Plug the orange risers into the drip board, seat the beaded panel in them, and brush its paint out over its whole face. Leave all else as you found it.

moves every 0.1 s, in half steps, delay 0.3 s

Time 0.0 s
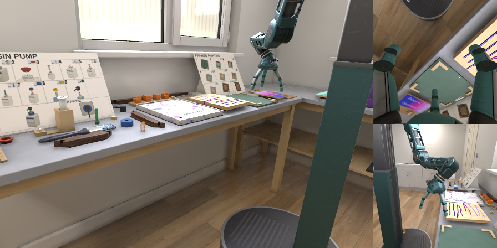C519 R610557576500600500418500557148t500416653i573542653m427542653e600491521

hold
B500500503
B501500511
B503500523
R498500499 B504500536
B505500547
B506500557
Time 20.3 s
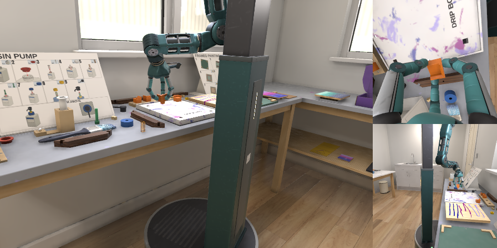C519 R481563513510598517494518402033t500475652i521512652m479512652e534496503

R557508483476500507500i490493496m510493496
R530504491485500503500i490492496m510493496
R512502495i490492496m510493496
Ri490492495m510493495
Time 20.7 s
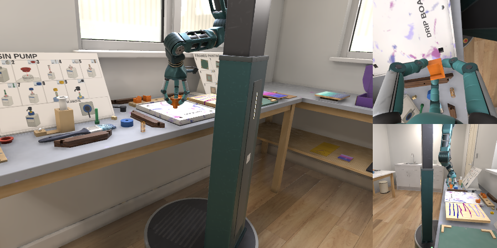C519 R496565504501600505497505400033t500475652i521512652m479512652e544490521

Ri490492495m510493495
Ri490492495m510493495
Ri490492495m510493495
Ri490492495m510493495
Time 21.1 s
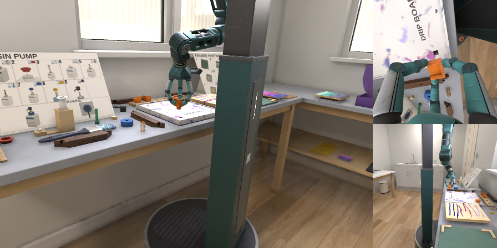C519 R498565503500600500497500400033t500475652i521512652m479512652e546487525

Ri490492495m510493495
Ri490492495m510493495
Ri490492495m510493495
Ri490492495m510493495
R502504501t500510496i490492495m510493495
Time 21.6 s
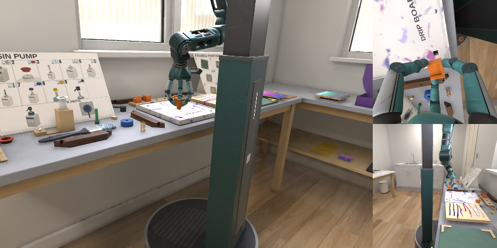C519 R498565503500600500497500400033t500475652i521512652m479512652e546487525

R509518505501500498500i490492495m510492495
R516534508504502497500i490492495m510492495
R512536507i490492495m509492495
R504530500i490492495m509492495
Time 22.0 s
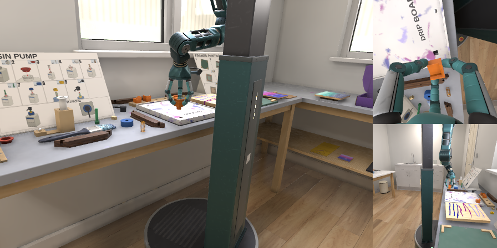C519 R498566503500600500497500400033t500475652i521512652m479512652e546487525

R501522498i490492495m509492495
R500518500i490492495m509492496
R500516500i490492495m509492496
R500516500i490491495m509492496
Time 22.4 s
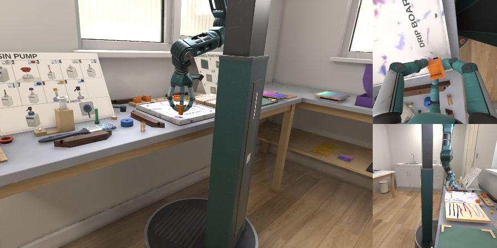C519 R501572504501600502496502400033t500475652i521512652m479512652e544488526

R500518500i490491495m510492495
R500520500i491491495m510492495
Ri491491495m509492495
R500504500i491491495m509492496
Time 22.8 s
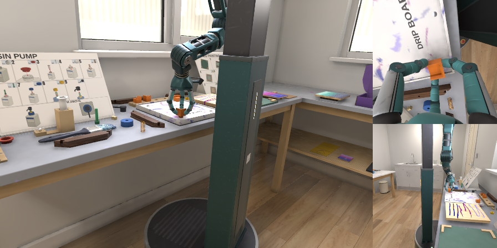C519 R501576504501600502496502400033t500475652i521512652m479512652e543489525

Ri491491495m509492496
Ri491491495m509492496
Rt500507497i493493497m507494497
Rt500502499i498498499m502498499
Rt500499500i501500500m499500500
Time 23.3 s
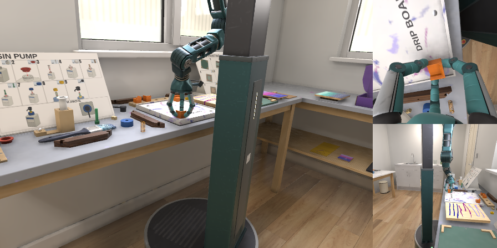C519 R501578504501600502496502400034t500474652i522513652m478512652e542489524

Rt500499500m499501500
Rt500498500i501501500m498501500
Rt500498500i502501500m498501500
Rt500494500i506503500m495503500
Ri506504500m494503500
hold
Rt500498501m497502501
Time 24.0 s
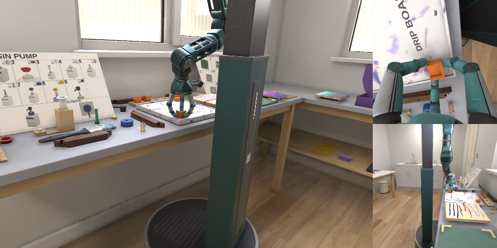C519 R501579504501600502496502400039t500471652i524514652m476514652e542489524

R498496499i501501501
R498474499
R496450500501498498500
R471438503509494496500
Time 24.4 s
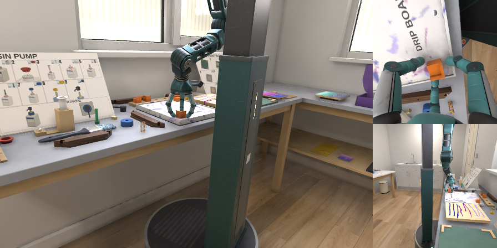C519 R501579504501600502496502400051t500466652i529517652m471517652e542489524

R445440505515492492500
R423456513517490489500
R414474524515490485500
R410492545508488484500
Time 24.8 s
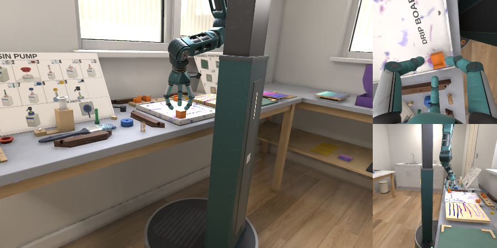C519 R497569504503600505499505400052t500466653i530517653m470517653e544489524

R413502565502486488500
R424506586495482493500
R436506598492480498500
R447506608490480502500
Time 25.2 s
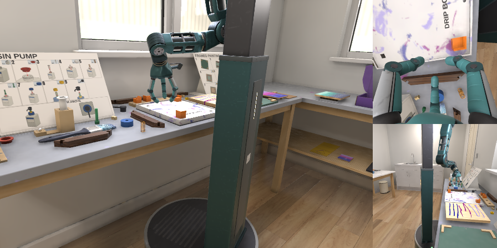C519 R480564511513598513507513401052t500466653i530517653m470517653e537495506

R454504611491480504500
R459504614492480507500
R461506615494480508500
R463510616493480510500
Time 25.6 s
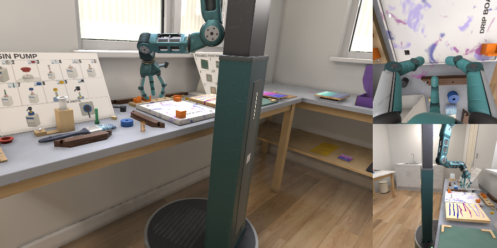C519 R467565532513599508520505402052t500466653i530517653m470517653e528498495

R465514617493478510500
R469514613493478510500
R473510606494478511500
R481504587497482510500
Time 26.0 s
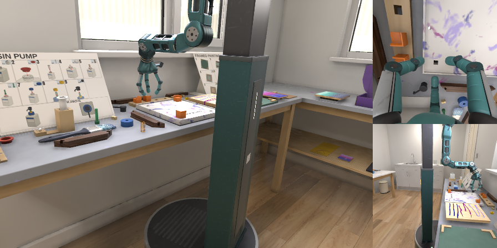C519 R459566555508600503534500406052t500466653i530517653m470517653e514499496

R489502562500488509500
R496500529
R500500509
R500500500
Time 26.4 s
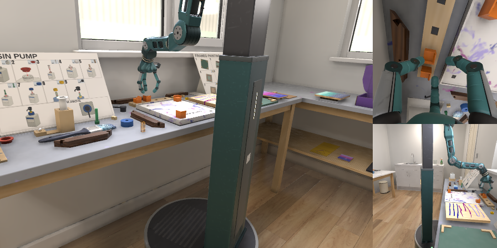C519 R454568576502600500546499411052t500466653i530517653m470517653e503498509

hold
hold
hold
hold
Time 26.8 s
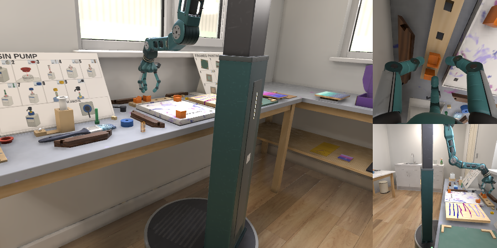C519 R454568578500600500547500412052t500466653i530517653m470517653e502497511

hold
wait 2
R499522497500498500500
R499544497500496500500
R499552497500494500500
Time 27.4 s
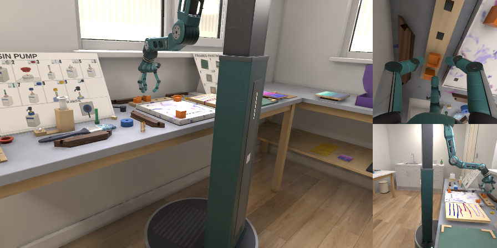C519 R454568578500600500547500412052t500466653i530517653m470517653e502497511

R498546499500494500500
R500528500
hold
Rm497502501
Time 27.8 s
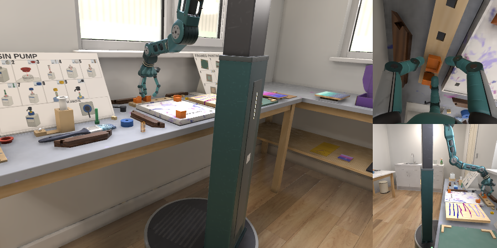C519 R454575578500600500550500413052t500466653i530517653m470517653e501497513

Rm495503501
hold
Rm499501500
R501500498
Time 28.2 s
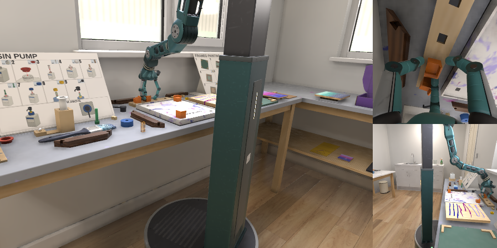C519 R454578578499600499551500414050t500466653i530517653m472516652e500497514

hold
R500500500t500504500i497498500m503499500
Rt500509500i492495500m508496500
Rt500512500i489494500m511494500
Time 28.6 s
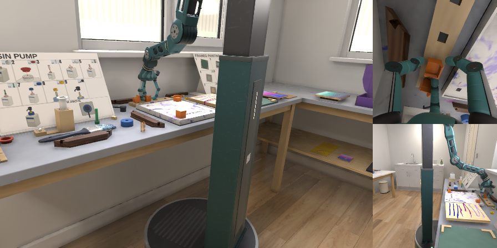C519 R454579577500600500551500414052t500466653i530517653m470517653e500497514

Rt500503499i496498499m503498499
Rt500506498i492496497m507496497
Rt500509496i488493494m509495495
R500496500t500508497i491495496m507496497
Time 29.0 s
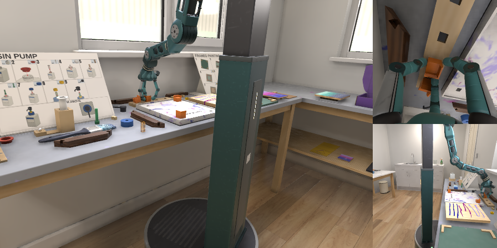C519 R454579577500600500551500414038t500474653i524514653m476514653e500497514

R500480500
R500460500t500506498
R499440497500504500500
R501432494500510500500
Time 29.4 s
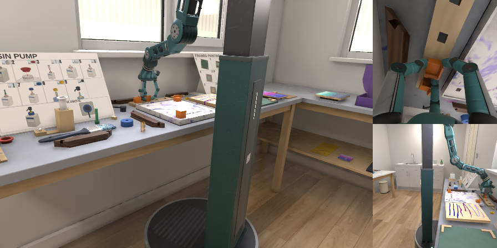C519 R454578577500600500551500414033t500475652i522513652m479512651e500497514

R500450487500522500500
R503478477498536499500t500508497i490494495m508496497
R502496471498544499500t500507497i491494496m506496498
R503500470500548500500
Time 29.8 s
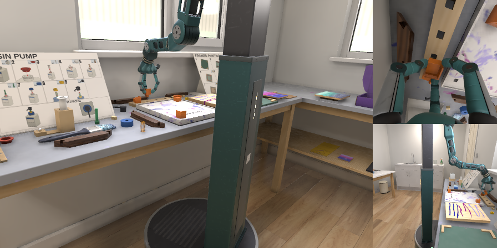C519 R454568577500600500548500412034t500475652i522513652m479512651e502497510

R502502467500552500500t500508497i490494496m508496497
R502500467500554500500i489493495m509495496
R502500467500554500500t500509497i488492495m510494496
R502502467500554500500
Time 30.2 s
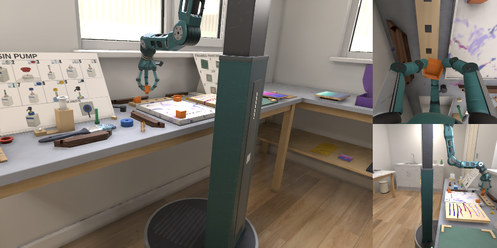C519 R454565572500600500521500402033t500475652i522513652m478512651e503498507

R503502465498554499500i488492495m509495497
R502500467498556499500
R502500467500556500500
R503500465500554500500
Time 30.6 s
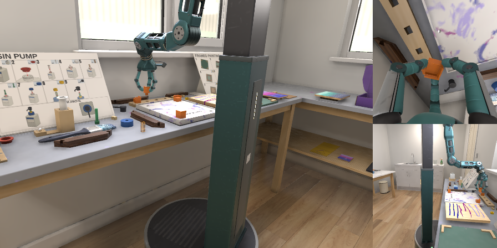C519 R455565565500600500483500401033t500475652i522513652m479512651e503498506

R503502465498554499500
R502500467498554499500
R502500467499552502500
R503500470499548502500
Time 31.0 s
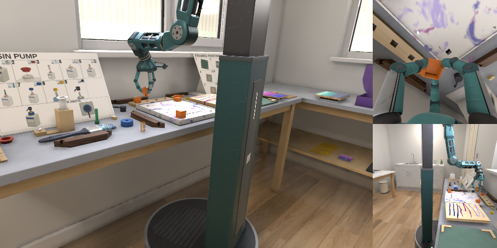C519 R456565558500600501446500416033t500476652i522513652m479512652e500498506

R502502476498540499500t500508497i490493496m507496497
R500500482498528499500t500506498i492494497m505497498
R500500491498514499500i492494497
Ri492494497
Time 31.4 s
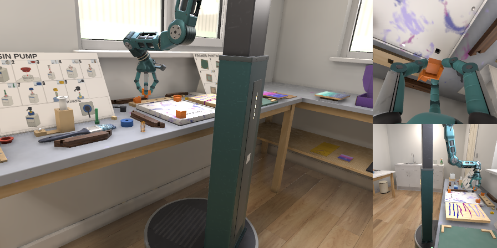C519 R456565551499600500419500441033t500476652i522513652m479512652e498497506

Ri492494497
Ri492494496
Ri492494496
Ri492493496
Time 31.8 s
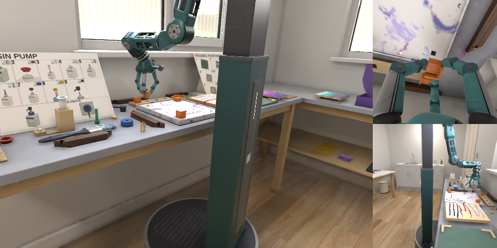C519 R456565548500600500412500453034t500475652i522513652m479512652e497497507

Ri492494497
Ri492494497
Ri492494497
Ri492493496
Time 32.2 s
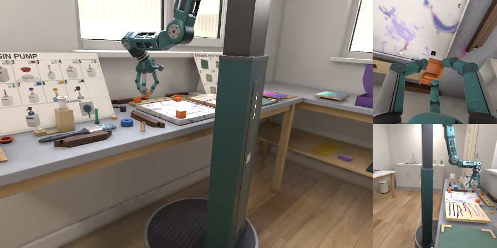C519 R456565548500600499412500452034t500475652i522513652m479512652e497497507

Ri492493496
R501502498i492493496
R507518495502498501500i492493496
R515534492502496501500i492493496
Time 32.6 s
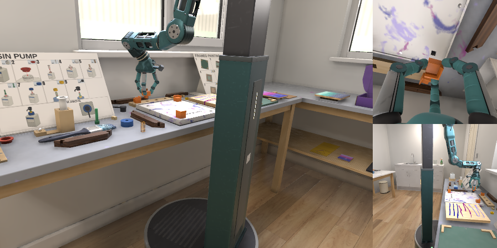C519 R456565549500600499412500452034t500475652i522513652m479512652e497497507

R513536493i492493496
R505530498i492493496
R500522500i492493496
R500518500t500507497i492493496
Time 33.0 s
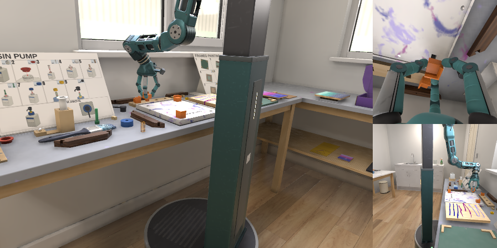C519 R458570547500600500413500451034t500475652i522513652m479512652e498497506

R500516500i492493496
R500516500i492493496
R500518500i492493496
R500518500i492493497
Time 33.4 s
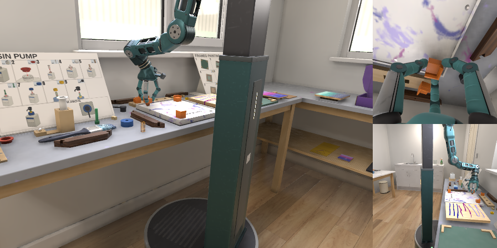C519 R458574547500600500413500451033t500475652i522513652m479512652e498497506

R500512500i492493496
R500506500i492493496
Ri491493496m506497498
Rt500508497i490492496m507496497
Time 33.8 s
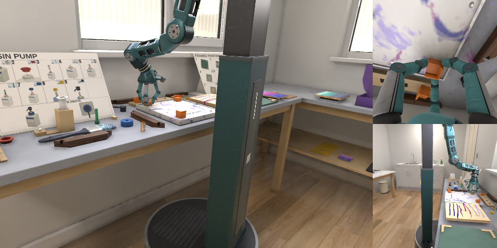C519 R459578547500600500413500451034t500475652i522513652m479512652e497497507

Rt500506498i492494497m506497498
Rt500502499i497498499m502499499
Rt500499500i501500500m499500500
Rt500499500i501501500m499501500
Rt500498500i502501500m498501500
Rt500498500i502501500m498501500
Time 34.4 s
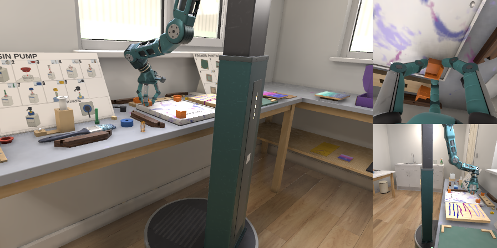C519 R458578547500600500413500451035t500475652i523513652m478513652e496497507

Rt500496500i503502500m496502500
Rt500496500
Rt500496500i502501500m497502500
hold
R500496500i501501500
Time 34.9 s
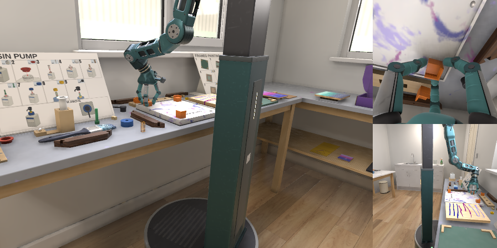C519 R458578547500600500413500451042t500471652i526515652m475514652e496497507

R500474500
R495452504500498500500
R476448528500490500500
R455458555500480500500m499500501
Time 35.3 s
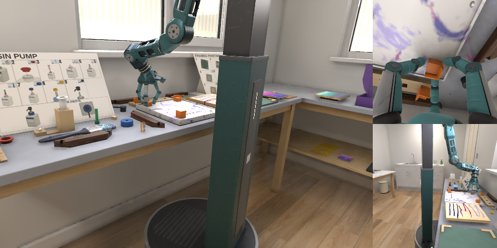C519 R458578547500600500413500451047t500468652i527516652m473516652e496497507

R437476575500474500500
R432492580500474500500
R444500566501478498500
R462500545500484500500
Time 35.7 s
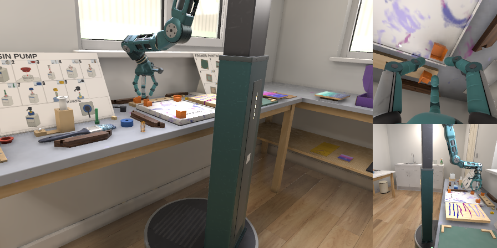C519 R452568555499600500418499443048t500468652i528516652m472516652e494496509

R481498522
R496498507502498501500
R500500500
hold
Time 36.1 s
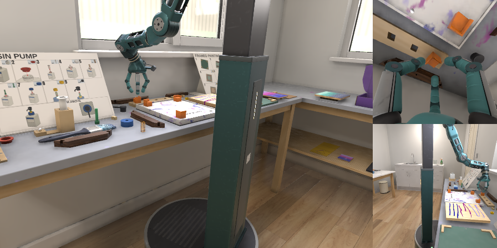C519 R442568567500600499427499432048t500468652i528516652m472516653e482490519

hold
hold
hold
hold
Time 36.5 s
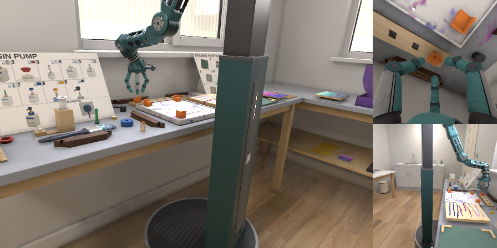C519 R442568567500600500427500432048t500468652i528516652m472516653e481490520

R501502498500490500500
R500506500500480500500
R500508500500474500500
R499508502500472500500
